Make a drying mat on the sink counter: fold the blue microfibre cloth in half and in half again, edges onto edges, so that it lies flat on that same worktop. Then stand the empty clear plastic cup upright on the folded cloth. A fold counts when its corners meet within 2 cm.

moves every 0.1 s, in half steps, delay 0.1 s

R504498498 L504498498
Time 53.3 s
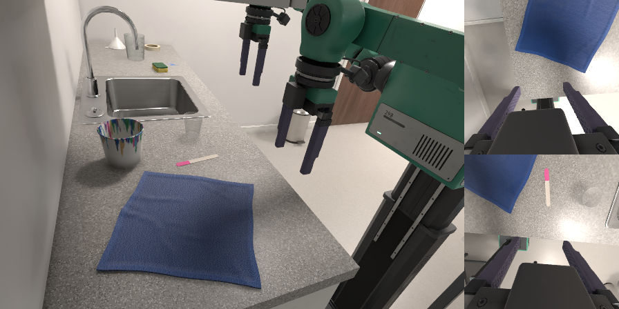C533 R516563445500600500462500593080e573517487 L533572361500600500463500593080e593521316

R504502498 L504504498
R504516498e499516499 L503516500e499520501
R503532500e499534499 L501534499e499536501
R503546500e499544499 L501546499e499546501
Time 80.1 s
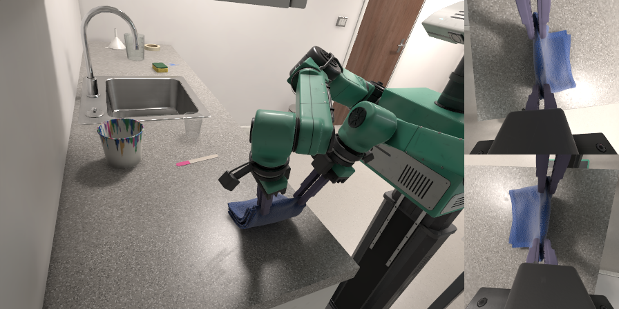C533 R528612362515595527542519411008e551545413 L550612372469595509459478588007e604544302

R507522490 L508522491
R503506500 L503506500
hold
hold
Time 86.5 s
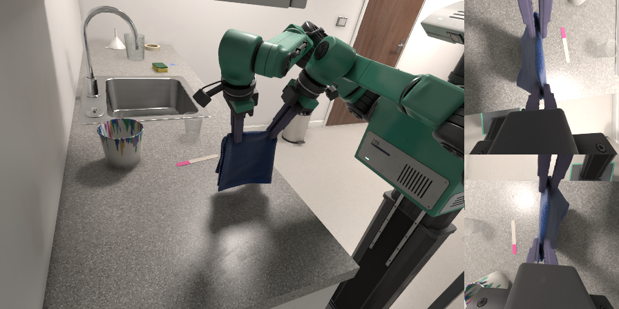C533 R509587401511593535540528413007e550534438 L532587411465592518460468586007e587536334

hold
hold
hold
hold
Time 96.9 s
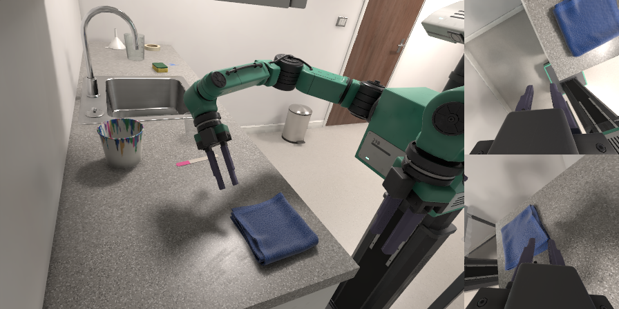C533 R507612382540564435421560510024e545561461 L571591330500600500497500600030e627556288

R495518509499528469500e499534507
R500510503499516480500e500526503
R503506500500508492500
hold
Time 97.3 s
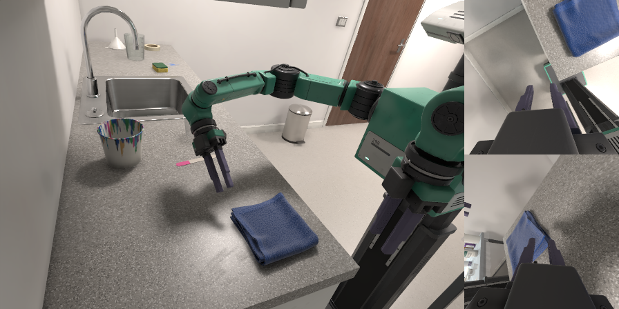C533 R506615383541557429434572520024e545567462 L571591330500600500497500600030e627556288

R503498500500500500500
hold
hold
hold
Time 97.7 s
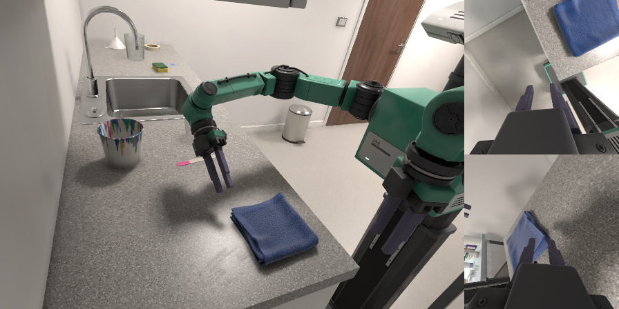C533 R506615383541557429434573521024e545567462 L571591330500600500497500600030e627556288

hold
hold
R504496498
L503500500
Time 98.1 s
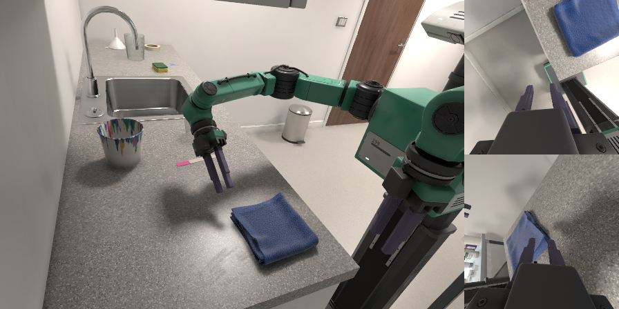C533 R506615383541557429434573520024e545567462 L571591330500600500497500600030e627556288

R503498500
hold
L503498500
R505506494499500499500
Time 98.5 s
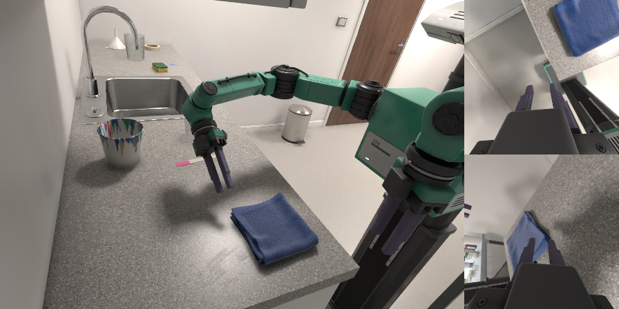C533 R506615383541557429434573521024e545567462 L571591330500600500497500600030e627557288

R511518486491500495500
R516528477487500493500e498534490
R520534472486500492500e501544490
R522530471489500495500e503538491
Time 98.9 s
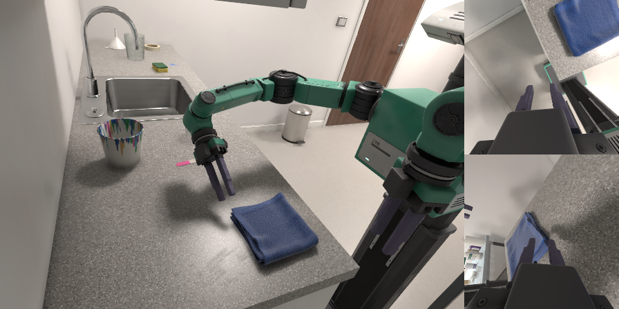C533 R509620378544550425438577515024e545573461 L571591330500600500497500600030e627557288

R523520472494500497500e503526494
R525510477
R519502482
R514494488
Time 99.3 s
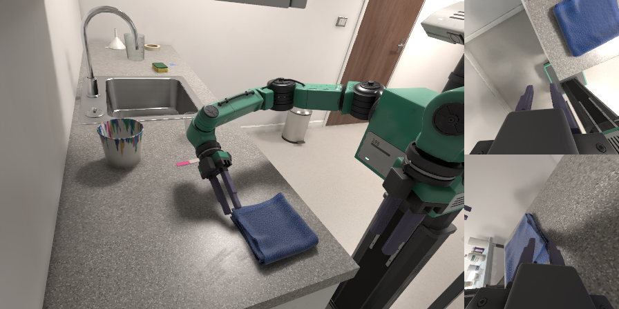C533 R513623373544547424439578513024e545576461 L572591330500600500497500600030e627557288

R510490493
R510488495
R510488495
R510492498
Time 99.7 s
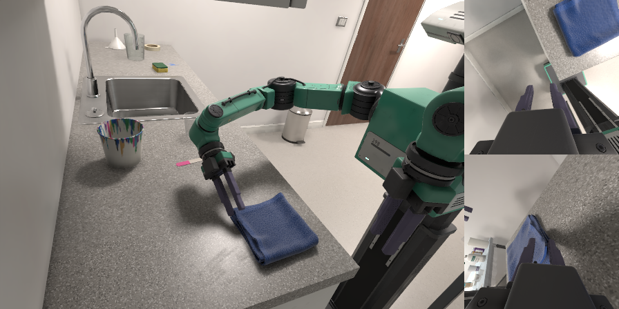C533 R515621371544547424439578513024e546576462 L571591330500600500497500600030e627557288

R506496500
hold
R503498500
hold
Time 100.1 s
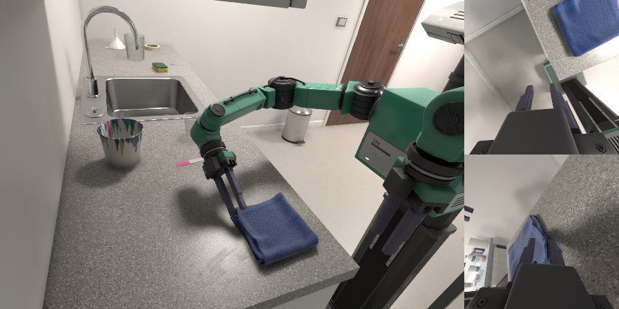C533 R515621371544547424439578513024e546575462 L571591330500600500497500600030e627557288

R501500501
R499504501
R496504502500500500476
R499502501
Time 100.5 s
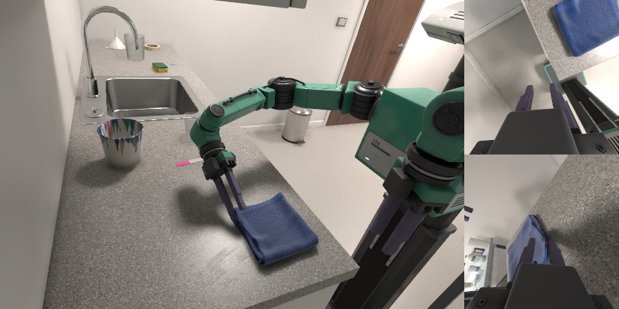C533 R515622371544547424439578513024e545576461 L571591330500600500497500600030e627557288

hold
hold
R501498501
R499498504
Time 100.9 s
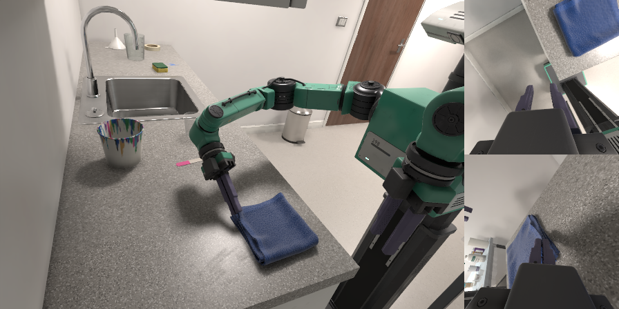C533 R514622372544547424439578513002e545576461 L571591330500600500497500600030e627557288

R496500510
R495502514
R495502514
R496502513
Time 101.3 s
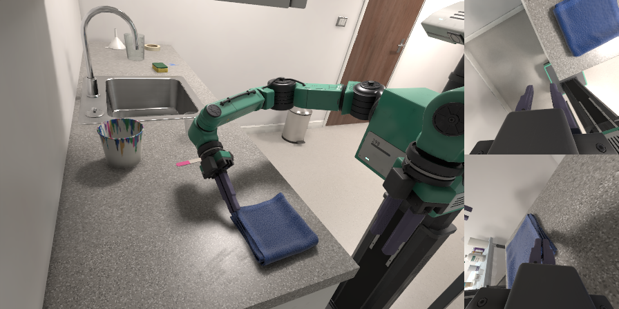C533 R513623374544547424439578513002e546576462 L571591330500600500497500600030e627557288

R496502510
R499500507
R502500504
hold
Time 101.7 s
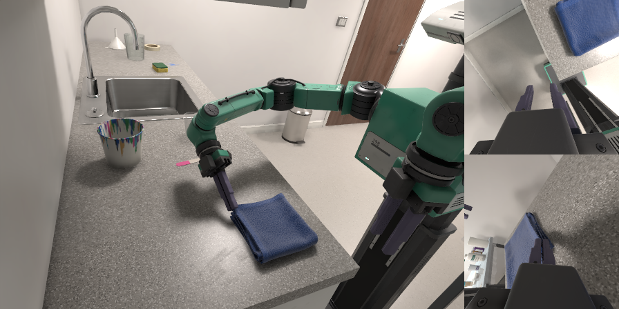C533 R512623375544547424439578513002e546576462 L571591330500600500497500600030e627557288

hold
R501498501
hold
R501496499
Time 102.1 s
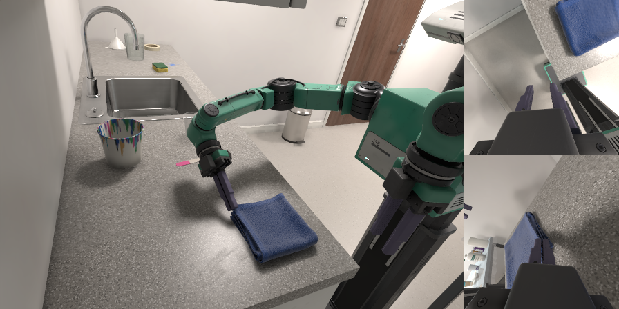C533 R512623376544547424439578513002e546576462 L571591330500600500497500600030e627557288

R504494496
R504494496500500500511
hold
hold
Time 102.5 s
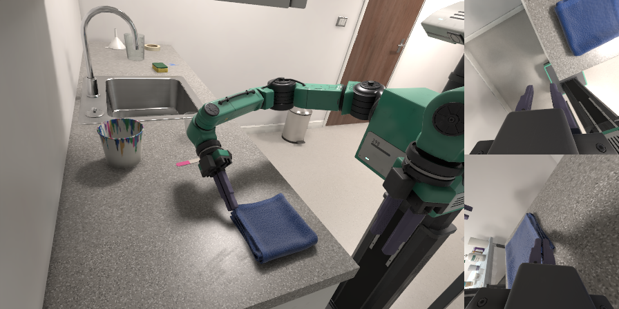C533 R512622375544547424439578513013e546576461 L571591330500600500497500600030e627557288

hold
R499498504
R495496511
R489492520
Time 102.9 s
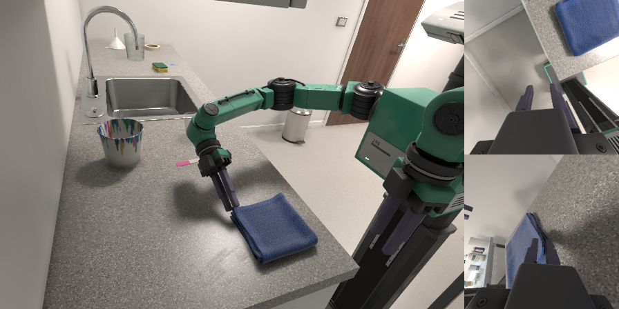C533 R511622376544547424439578513013e546576461 L571591330500600500497500600030e627557288

R484486526
R484478532503502500507
R486470536507504501500
R480460547516508501521e505466521
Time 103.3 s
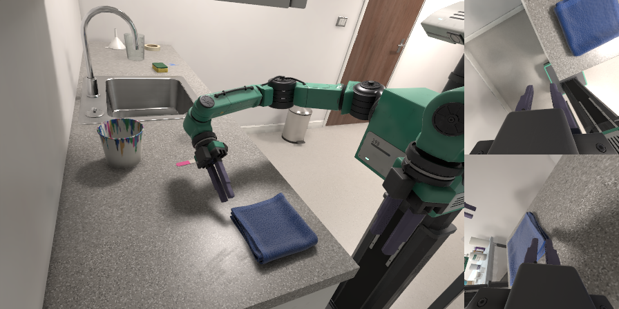C533 R508618382543549424439578516020e546574463 L571591330500600500497500600030e627557288

R477452566525512499500
R471446580533516500513
R470450587535518500500
R470454590535520503514
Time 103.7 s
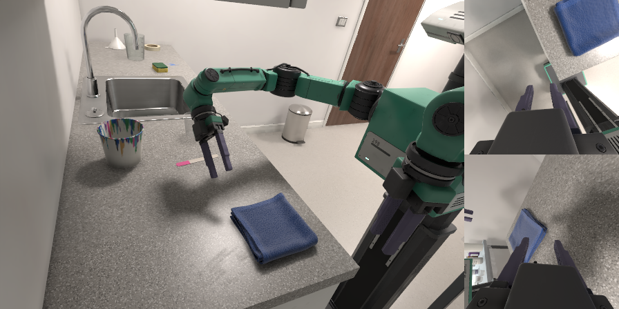C533 R501608398535565432442572539047e549566470 L571591330500600500497500600030e627557288

R470458590535522503500
R472462591535524503514
R473466596534524505500e510470515
R473470598533524506505
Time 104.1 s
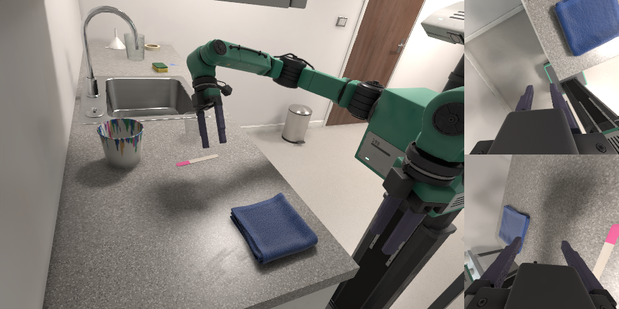C533 R495600418522581446450557565075e552560475 L571591330500600500497500600030e627556288

R473472598531526508500
R472478600531526508500
R472482600531526508500
R472486600530528509500
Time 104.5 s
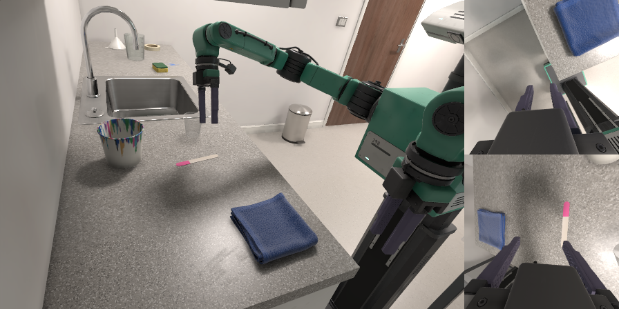C533 R489595440509592462462538584080e555557478 L571591330500600500497500600030e627556288

R471490599529528510500
R469496600529528513500
R469504600529530513500e510494510
R469508594527530515500
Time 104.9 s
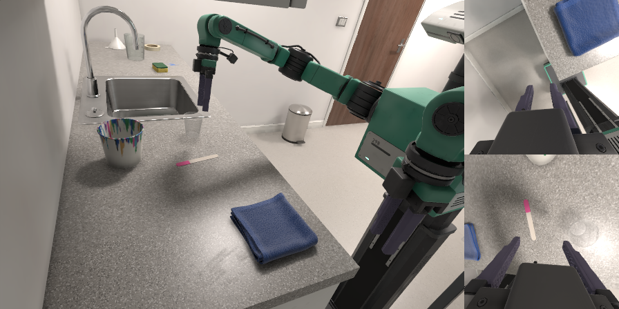C533 R482594461495598481479517596080e557556481 L571591330500600500497500600030e627556288

R472512586525528515500
R478514564520522514500
R486512541514516511500
R494508521509508508500
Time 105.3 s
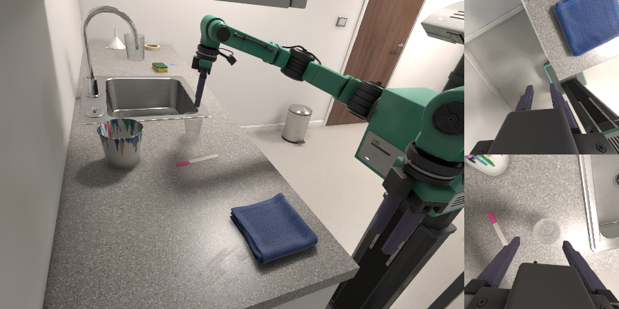C533 R477597475484599497495502600080e559557483 L571591330500600500497500600030e627556288

hold
hold
R503498497500500500500
hold
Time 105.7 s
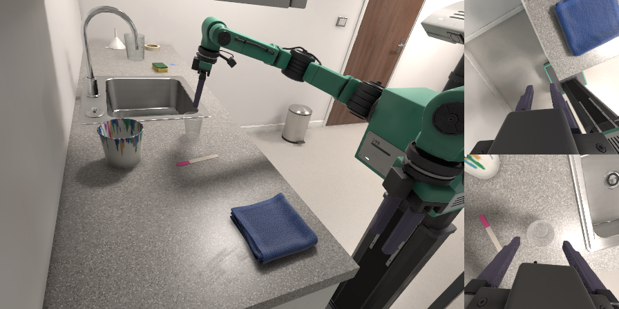C533 R477598477483598499496500600080e559558484 L571591330500600500497500600030e627556288

R501504499
R499512499
R499522499
R496530499
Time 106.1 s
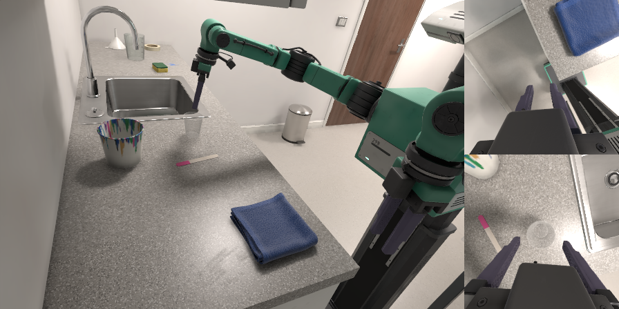C533 R476601476483599499496500600080e559559484 L571591330500600500497500600030e627556288

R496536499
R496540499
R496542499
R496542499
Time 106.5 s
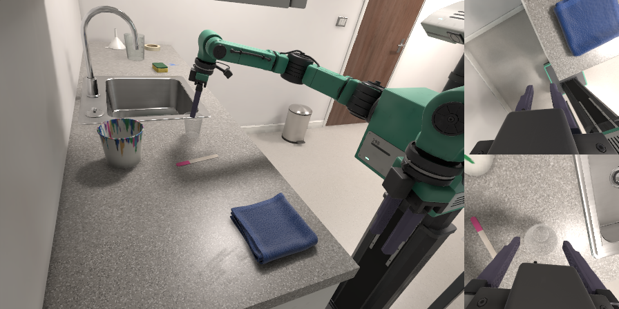C533 R475610476483599499497500600080e559561484 L571591330500600500497500600030e627556288

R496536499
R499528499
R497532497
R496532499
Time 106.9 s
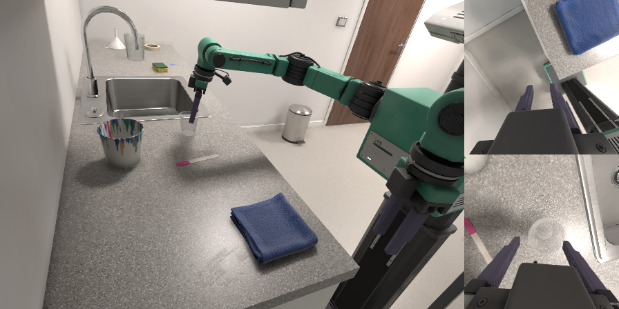C533 R474613476481598501497498600080e558562483 L573590330500600501497499600030e627556288

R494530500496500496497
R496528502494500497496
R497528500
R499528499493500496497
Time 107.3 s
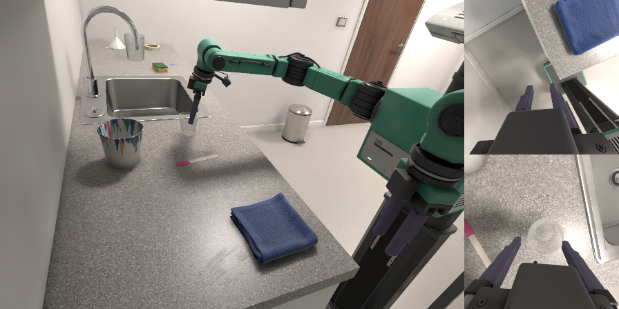C533 R474613476480598503497497600076e558562483 L572591330500600501497499600030e627557288

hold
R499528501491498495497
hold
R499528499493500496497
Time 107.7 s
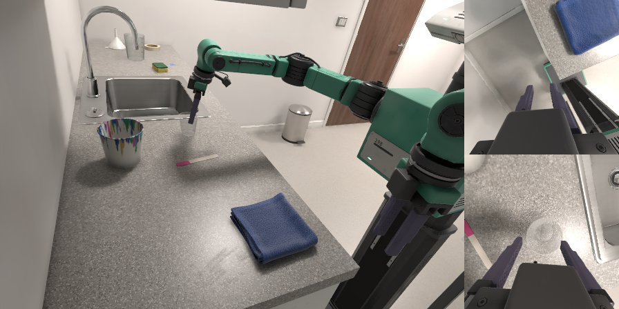C533 R474613476481598503497497600071e558562483 L573591330500600501497499600030e627557288

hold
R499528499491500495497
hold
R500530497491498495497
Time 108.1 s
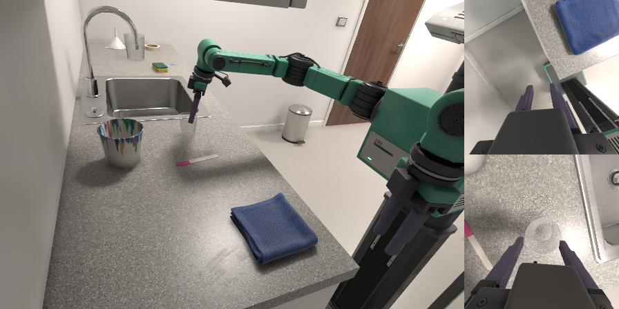C533 R473613477481598503497497600066e558562483 L573591330500600501497499600030e627557288

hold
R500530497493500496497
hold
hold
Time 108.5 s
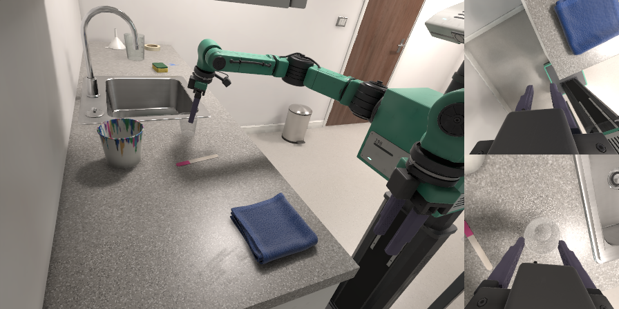C533 R473613477480598503497496600062e558562483 L573591330500600501497499600030e627557288

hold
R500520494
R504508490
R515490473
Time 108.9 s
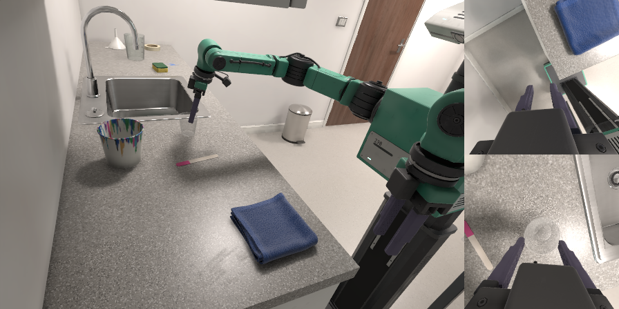C533 R474613476481598503497497600063e558562483 L572591330500600500497500600030e627557288

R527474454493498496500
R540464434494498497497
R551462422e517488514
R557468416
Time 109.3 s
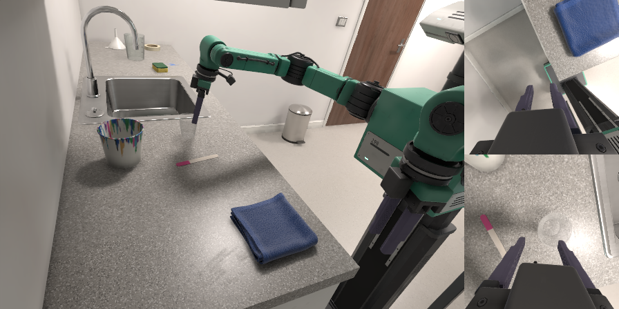C533 R480608463482598500496499600059e561561486 L571591330500600500497500600030e627556288

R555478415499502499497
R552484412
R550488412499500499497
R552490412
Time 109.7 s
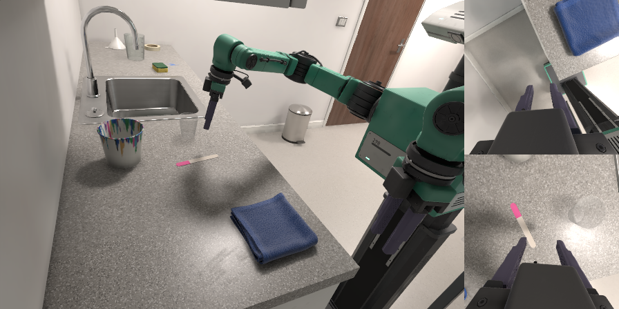C533 R491604445482598500497500600053e562560487 L571591330500600500497500600030e627556288

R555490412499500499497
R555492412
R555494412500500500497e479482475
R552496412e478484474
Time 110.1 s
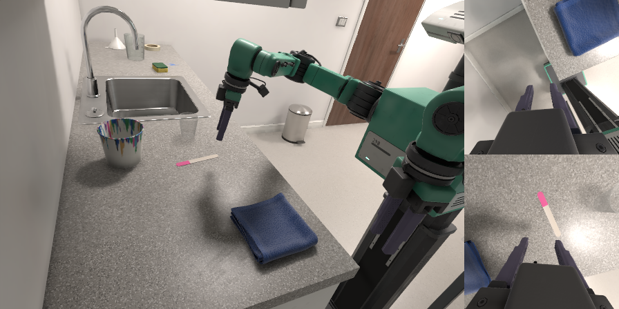C533 R502603426482598500497499600047e559558483 L572591330500600500497500600030e627556288

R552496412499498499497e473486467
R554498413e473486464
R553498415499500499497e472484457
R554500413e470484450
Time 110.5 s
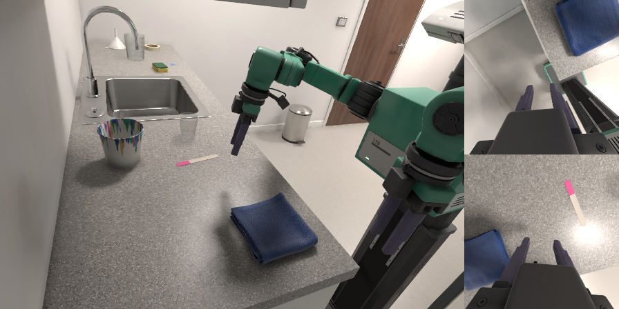C533 R513602408483599500497500600041e553555475 L571591330500600500497500600030e627556288

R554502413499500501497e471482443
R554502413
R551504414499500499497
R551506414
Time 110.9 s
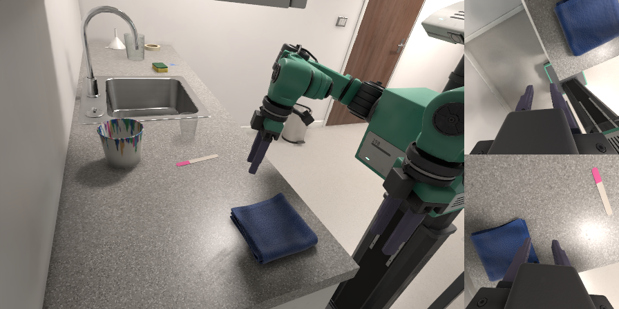C533 R523603389482598500497499600035e547551462 L572591330500600500497500600030e627556288

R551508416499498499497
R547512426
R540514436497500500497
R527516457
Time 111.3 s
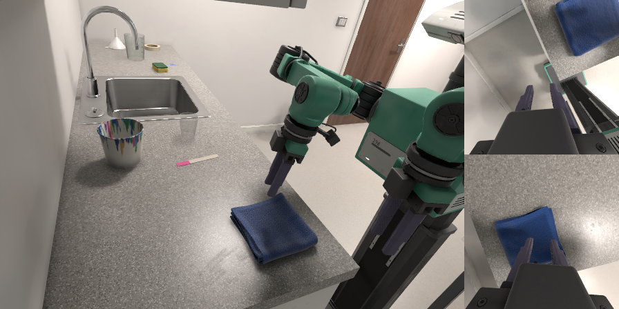C533 R533606372483599500497499600029e543550447 L571591330500600500497500600030e627556288

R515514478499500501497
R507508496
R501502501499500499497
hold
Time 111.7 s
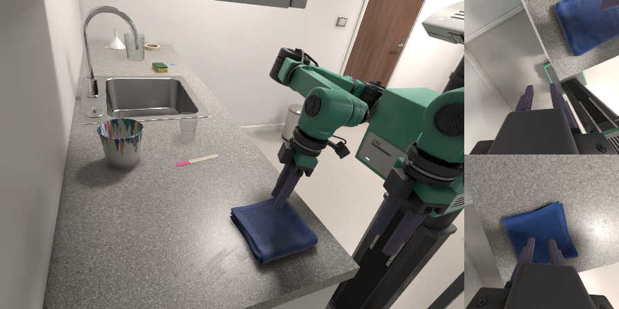C533 R535608369483598500497500600023e543551444 L572591330500600500497500600030e627556288

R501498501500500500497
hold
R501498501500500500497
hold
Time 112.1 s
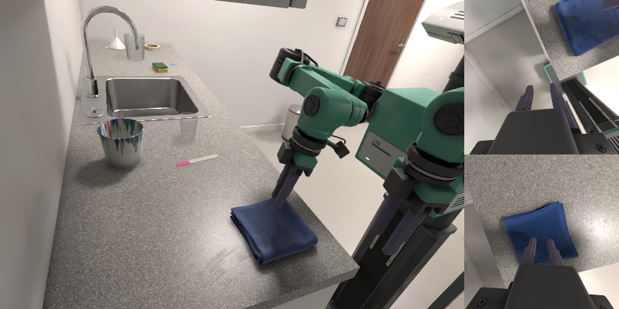C533 R535608369483599500497500600017e543551444 L572591330500600500497500600030e627556288

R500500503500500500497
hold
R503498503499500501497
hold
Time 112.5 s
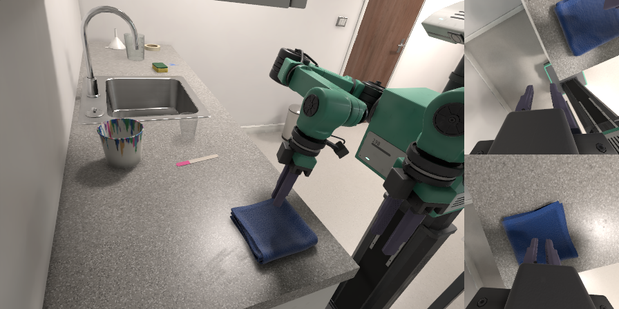C533 R535608369483599500497500600011e543551444 L571591330500600500497500600030e627556288

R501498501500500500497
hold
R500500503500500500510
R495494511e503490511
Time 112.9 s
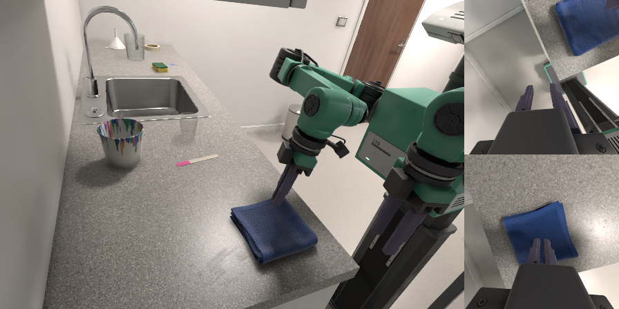C533 R534608369483599500497500600007e543551444 L571591330500600500497500600030e627556288

R488488524500500500525e504492523
R475480547e506498544
R461476568500500500516
R454474581
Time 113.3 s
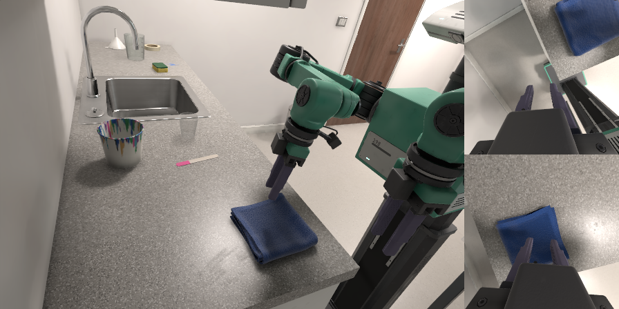C533 R529604378483599499497500600048e544550453 L572591330500600501497499600030e627556288

R452474584500500500516
R450478585
R449480586501500501516
R449482586
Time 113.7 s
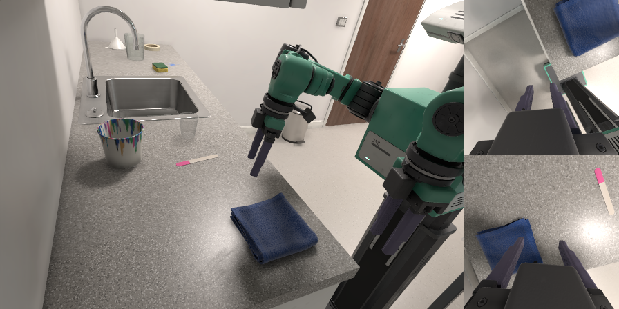C533 R518600396483599499497501600080e549552468 L571591330500600501497499600030e627556288

R449482586e527506550
R450486588
R450486588
R449488586
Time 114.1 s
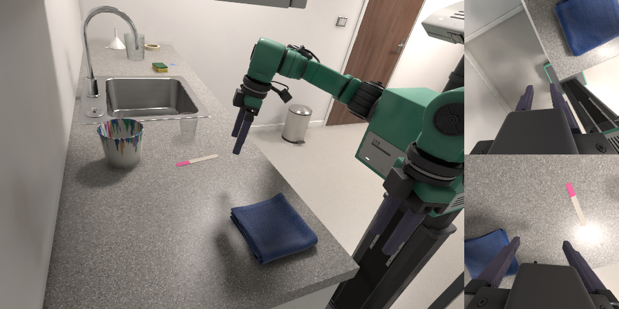C533 R507597415483598499497501600080e555555478 L571591330500600501497499600030e627556288

R450490585
R450494585
R449494586
R449496586
